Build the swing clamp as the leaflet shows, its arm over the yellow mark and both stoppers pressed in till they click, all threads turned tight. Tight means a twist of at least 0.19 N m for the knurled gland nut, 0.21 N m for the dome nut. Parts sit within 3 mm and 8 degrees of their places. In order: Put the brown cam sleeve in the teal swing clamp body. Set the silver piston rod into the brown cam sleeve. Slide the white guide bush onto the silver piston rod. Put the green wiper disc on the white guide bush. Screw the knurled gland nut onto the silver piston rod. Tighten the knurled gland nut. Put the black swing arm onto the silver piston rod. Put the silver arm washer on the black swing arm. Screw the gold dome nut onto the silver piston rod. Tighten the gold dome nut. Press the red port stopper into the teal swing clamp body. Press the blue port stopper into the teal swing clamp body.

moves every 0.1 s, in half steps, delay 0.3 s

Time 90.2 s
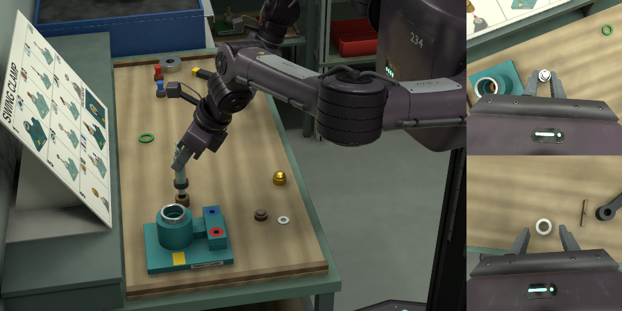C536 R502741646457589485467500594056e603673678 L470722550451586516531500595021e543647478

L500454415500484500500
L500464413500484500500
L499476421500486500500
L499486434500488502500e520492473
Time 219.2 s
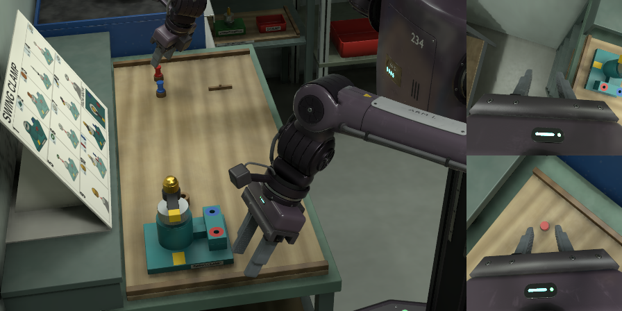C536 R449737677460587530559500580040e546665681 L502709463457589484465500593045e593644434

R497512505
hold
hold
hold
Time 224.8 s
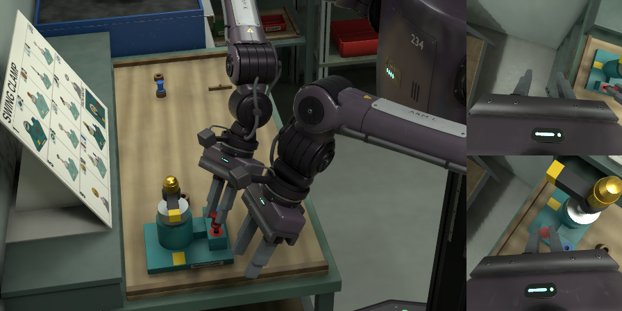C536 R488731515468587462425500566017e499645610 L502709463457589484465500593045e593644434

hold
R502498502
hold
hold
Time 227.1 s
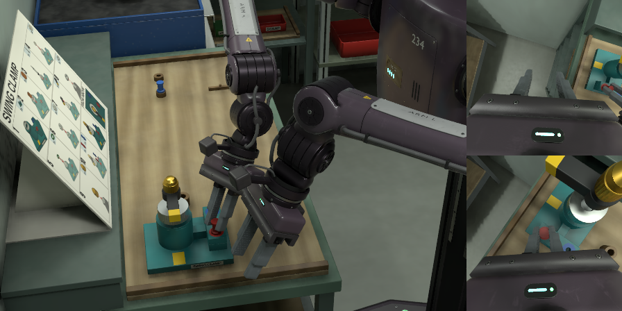C536 R488735515467586462425500566017e498648610 L502710463457589484465500593045e593644434

hold
hold
R503490504500500502524
hold
hold
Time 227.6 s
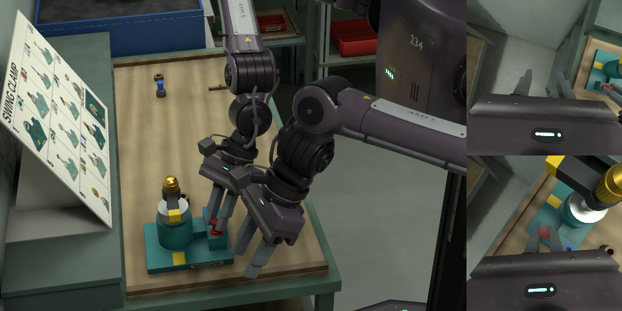C536 R488735515468587463425500566017e499647610 L502709463457589484465500593045e593644434

R501490504498500500500
R501496504
hold
hold
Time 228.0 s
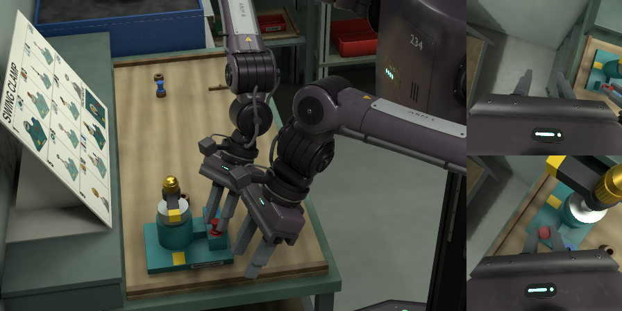C536 R488734515467587463425500566029e499647610 L502709463457589484465500594045e593644434

hold
hold
hold
R506484515500502500500
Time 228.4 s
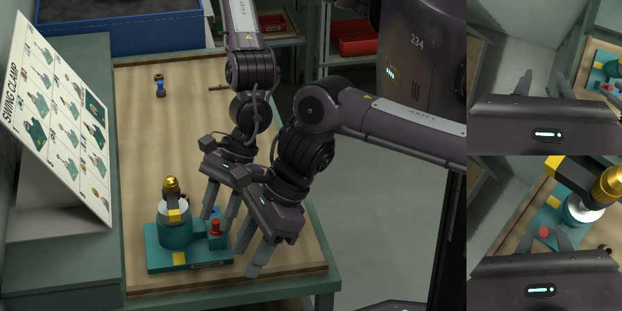C536 R488734515467587462425500566041e499647610 L502709463457589484465500594045e593644434

R509470533500506500500
R502466560502512498500
R494472586501516496500e511480567
R484482601501522494500
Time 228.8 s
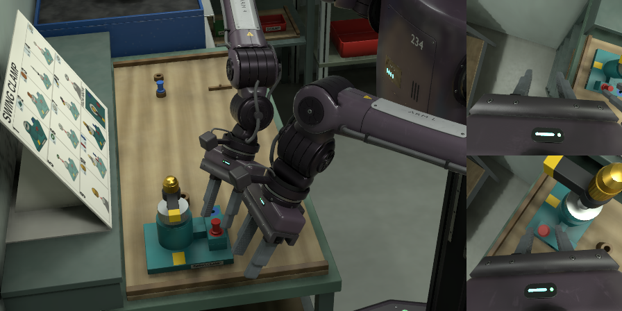C536 R489731518467587463426500567041e499645613 L502709463457589484465500594045e593644434

R479492608503526494500
R475500607503528495500
R472506605503528495500
R473508607503528495500
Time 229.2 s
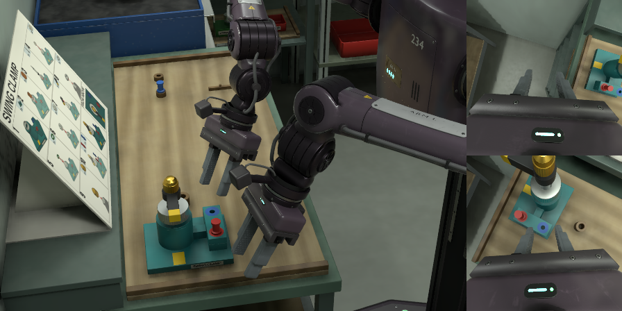C536 R486727539465589470438502578041e502643630 L502709463457589484465500594045e593644434

R475506607504528497500e532512570
R475506607504530497500e535510566
R473506607504530497500e539514563
R472506605502530500500e543520563
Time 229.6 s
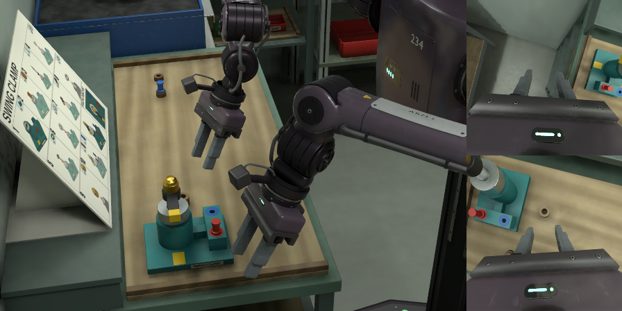C536 R480728559462590478454502589041e507645644 L502709463457589484465500594045e593644434

R472506605502532500500e542522555
R474506605502532500500e543524550
R473506607502532502500e547522548
R472504605502530502500
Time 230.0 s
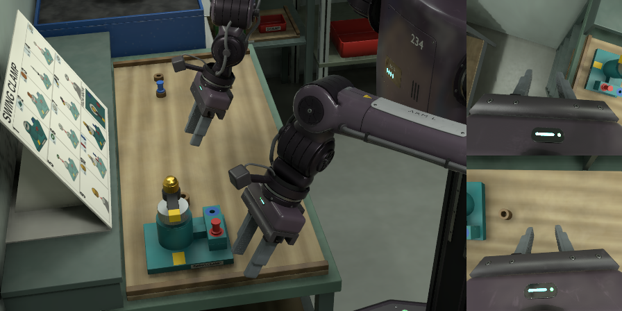C536 R473730586460591490478501598041e519650662 L502709463457589484465500594045e593644434

R474504605502530502500
R474504605503530504500
R474506605503528504500 L502498500
R474506605503526504500
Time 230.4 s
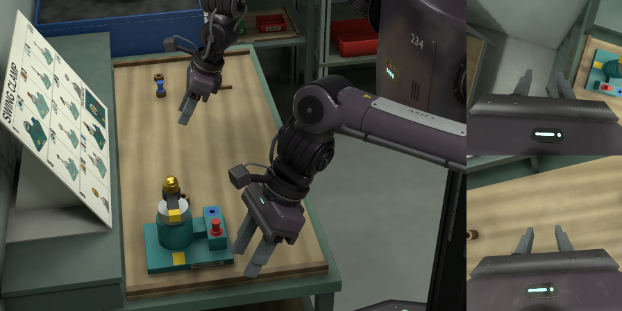C536 R466731609458591501502500600041e530656673 L502709463457589484465500594045e593644434

R474504605501524506500
R472502603501522506500
R476504600501522504500
R478504590501518504500
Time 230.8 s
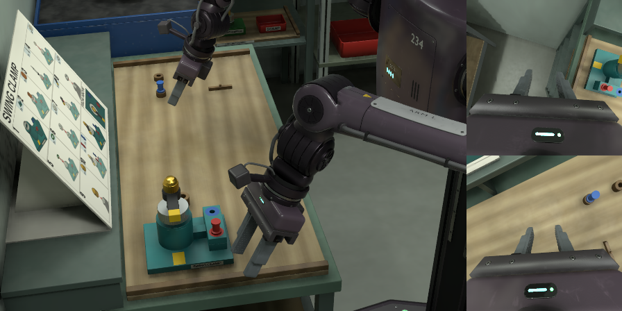C536 R461733630457590509520499598041e538660677 L502709463457589484465500594045e593644434

R481502577503512504500
R486500557503508504500
R491500538500506502500
R497498519
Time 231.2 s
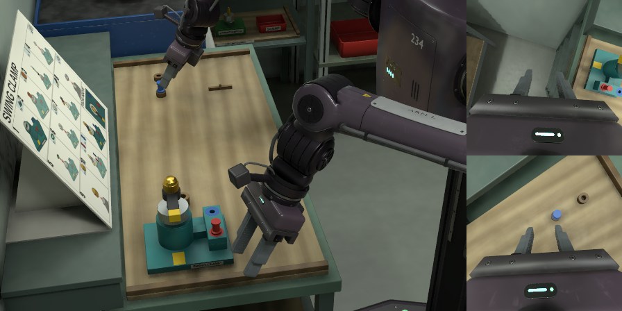C536 R455734651456588516534500594041e546664681 L502709463457589484465500594045e593644434

hold
hold
hold
R504498499
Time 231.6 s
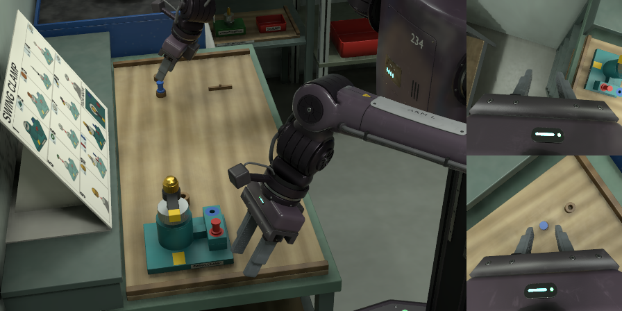C536 R453734658456588518537500593041e549665682 L502709463457589484465500594045e593644434

R500506500
R492518503
R488528504
R488530502
R490526501500500502460
R492518503
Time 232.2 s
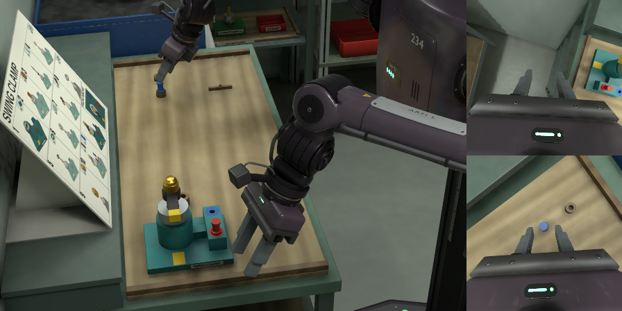C536 R452736659456588518537500593041e548665681 L502709463457589484465500593045e593644434

R496508503
hold
hold
hold
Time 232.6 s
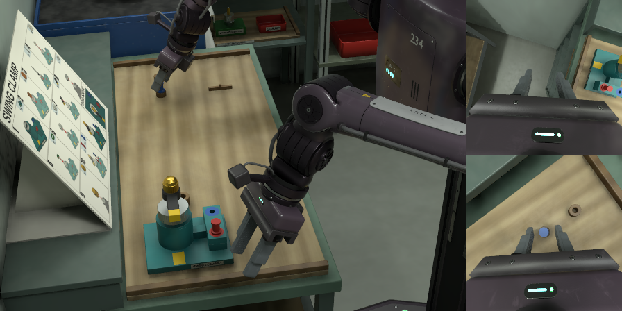C536 R449743660455588518537500593041e545664681 L502709463457589484465500594045e593644434

hold
hold
hold
hold
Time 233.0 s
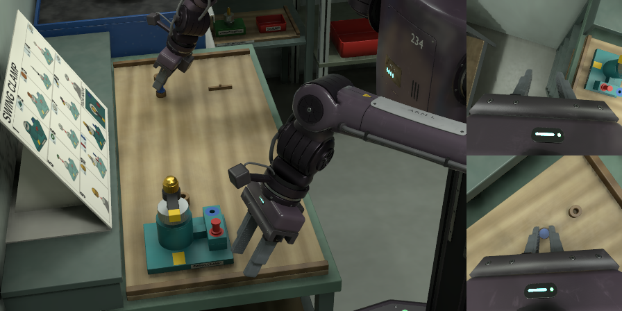C536 R449743660455588518537500593017e545664680 L502709463457589484465500593045e593644434

hold
hold
R503496495
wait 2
R504490497
R504482497
R504472497
R503464494
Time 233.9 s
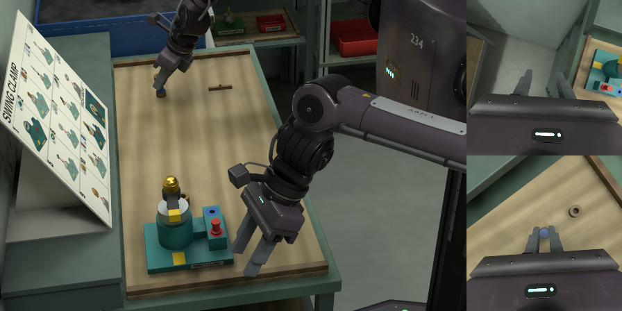C536 R449743659455588518537500593017e545664681 L502709463457589484465500594045e593644434

R507458477500496498500
R514458456500490498500
R523470430501486496500
R528482409501482496500
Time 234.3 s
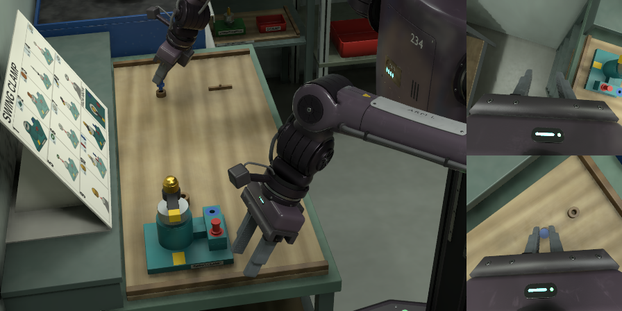C536 R449738659455588518537500593017e546664681 L502709463457589484465500594045e593644434

R530490397499478496500
R530494397499476496500
R530494399499476496500e461476479 Le496500503
R532494397499474496500
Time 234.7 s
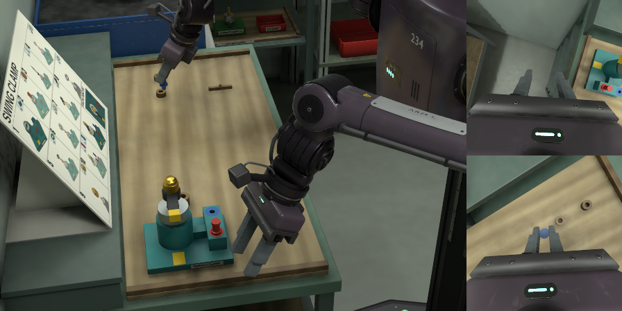C536 R454731641456589512525499597017e541662679 L502709463457589484465500593045e593644434

R532490395497472496500
R534494394497470496500
R532494395498470498500
R530494397500470498500
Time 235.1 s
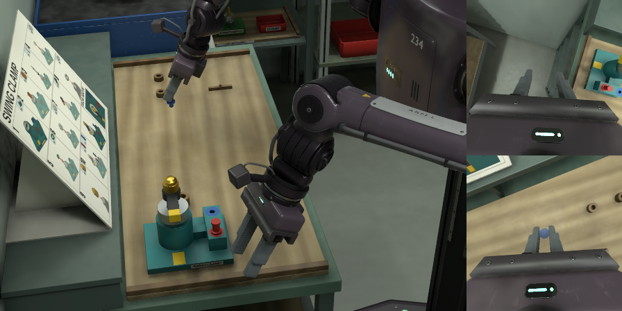C536 R460730619457590504506499600017e533657674 L502709463457589484465500593045e593644434

R530494397498470498500
R532494399498470500500e453472452
R532492397498470502500e452472446
R532492397498470502500e453476442
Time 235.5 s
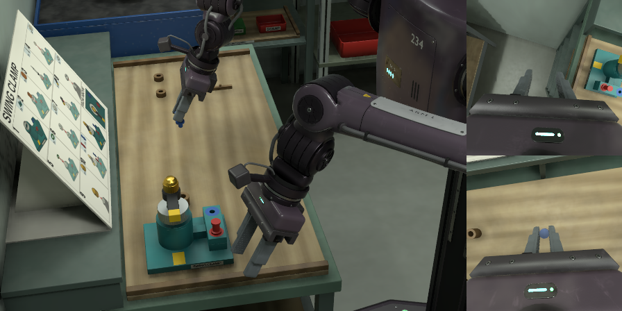C536 R467729596459591493483500599017e522652666 L502709463457589484465500593045e593644434

R532494399496470503500e457480437
R530492397496472503500
R530492399498474502500
R530492399498474502500
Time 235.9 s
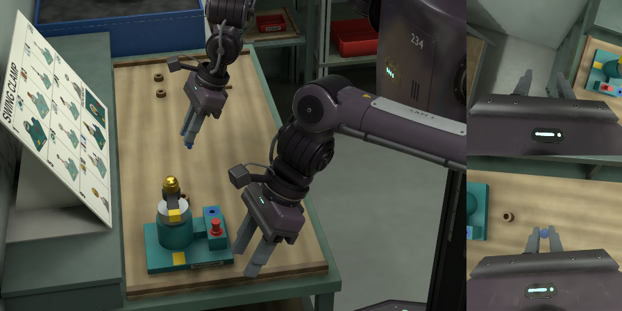C536 R473728573460590483461500592017e513646653 L502709463457589484465500593045e593644434

R530492399497476505500
R531492403497480505500e472488419
R528496413496482503500e479490424
R522502426498484502500e485498435
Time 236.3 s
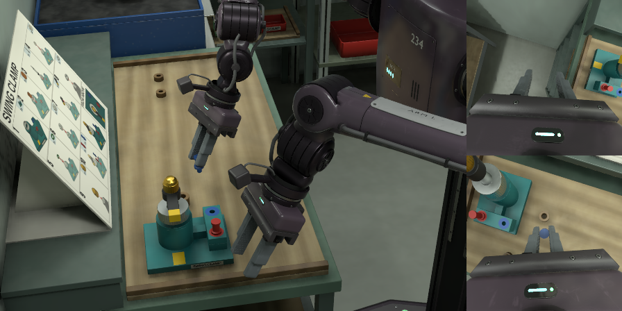C536 R480727550463589474443500582017e504644637 L502709463457589484465500593045e593644434

R515512451498490502500e490506455
R509516477498494502500
R505510493
hold
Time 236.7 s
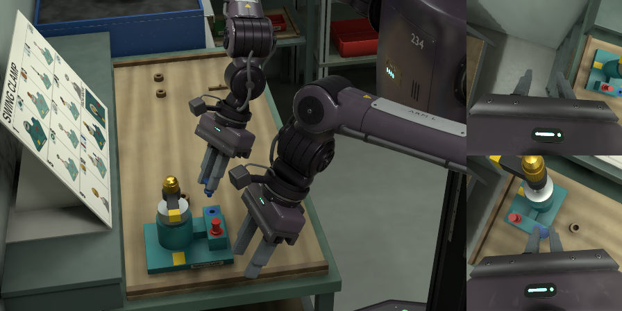C536 R485727531465588468433500574017e501642623 L502709463457589484465500593045e593644434

hold
hold
R500500502
hold
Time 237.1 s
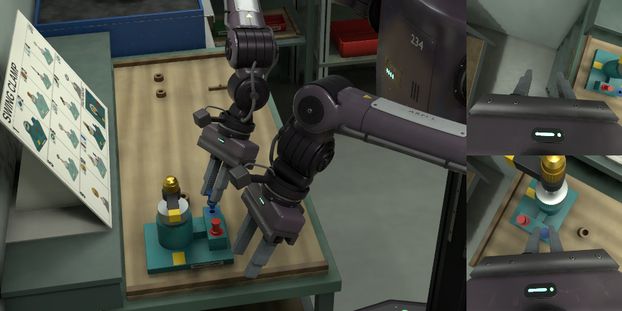C536 R486729529465588467432500573017e500643622 L502709463457589484465500594045e593644434

R500502502
R500506502
R500508502
R502510502
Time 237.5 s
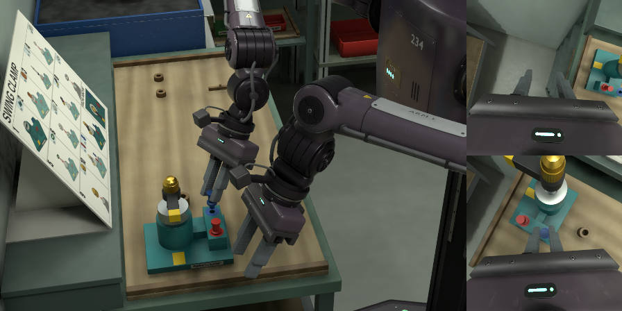C536 R485729529465588467432500573017e500643622 L502709463457589484465500593045e593644434

R502510502
R500512502
R500508502
hold
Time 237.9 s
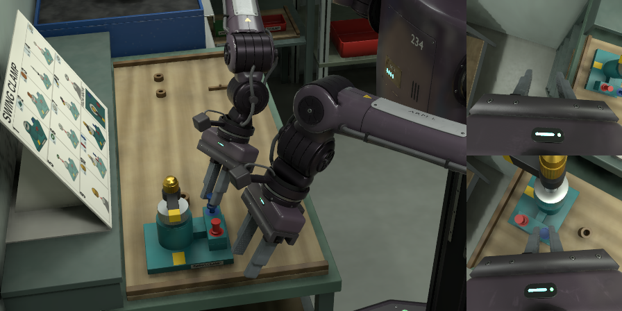C536 R485732529465588467432500573017e500644621 L502709463457589484465500593045e593644434

hold
R500502502
R502494502
R503486504
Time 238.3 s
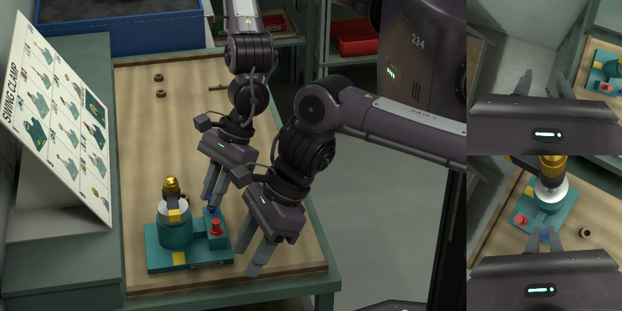C536 R485732529464587467432500573017e500645621 L502709463457589484465500594045e593644434

R503482504
R502486502
R502494502
hold
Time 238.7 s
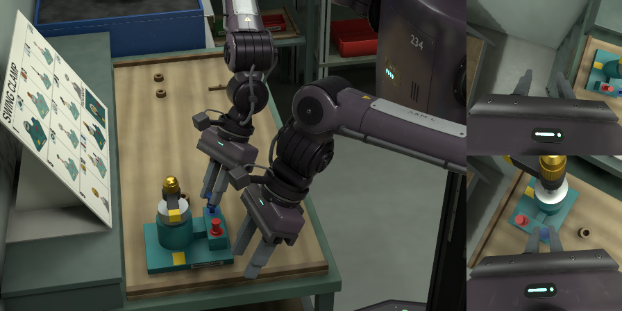C536 R485730529465588467432500573017e500644622 L502709463457589484465500594045e593644434

hold
hold
hold
R501498504
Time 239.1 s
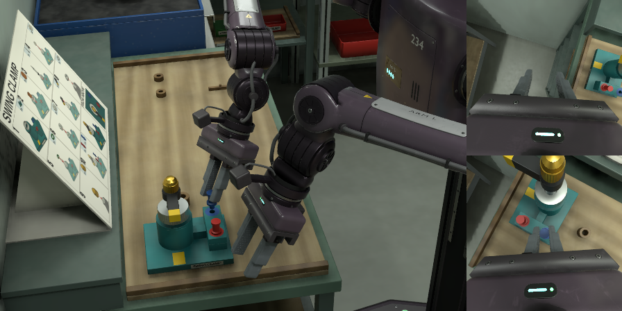C536 R485729529465588467432500573017e500644622 L502709463457589484465500593045e593644434

R501500506
hold
hold
hold
R502502500
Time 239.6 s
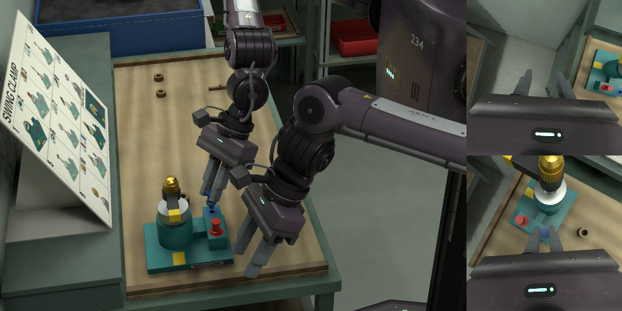C536 R485730530465588467432500573017e500644622 L502709463457589484465500594045e593644434

R502506502
R502510502
R502510502
R502510502
R502510502
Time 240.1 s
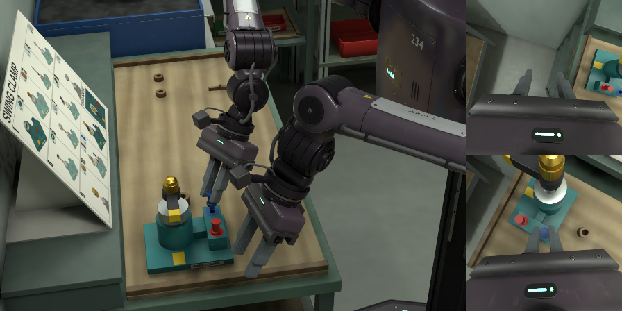C536 R485731530465588467432500573017e500644622 L502709463457589484465500593045e593644434

R502508502
hold
hold
hold
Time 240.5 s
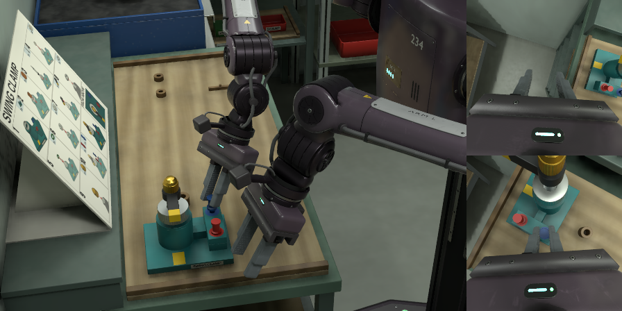C536 R485733530465588467432500573017e500646621 L502709463457589484465500594045e593644434

R500504502
R500512502
R502516502
R503518504
R503526504
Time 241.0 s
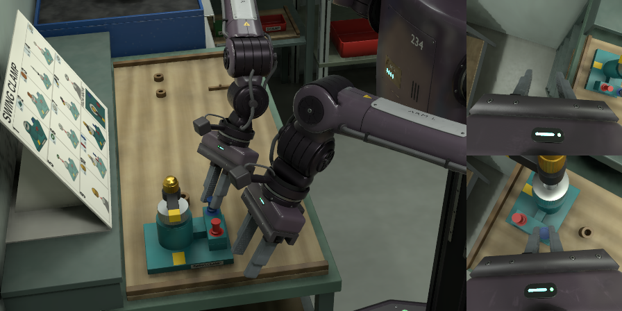C536 R485734530465588467432500573017e500646621 L502709463457589484465500594045e593644434

R503532504
R503532504
R503530504
R503522504
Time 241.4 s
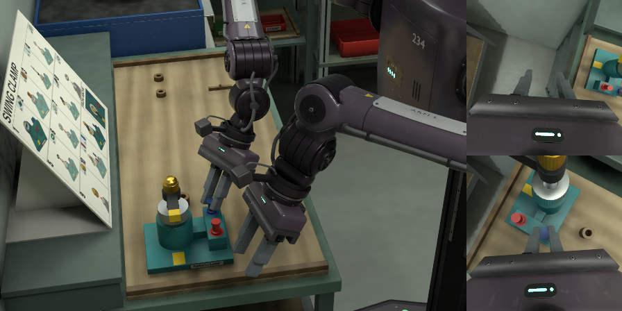C536 R485735530463587466432500573017e499647621 L502709463457589484465500594045e593644434

R503510504
R503500504
R503492504504500497500
R502490502
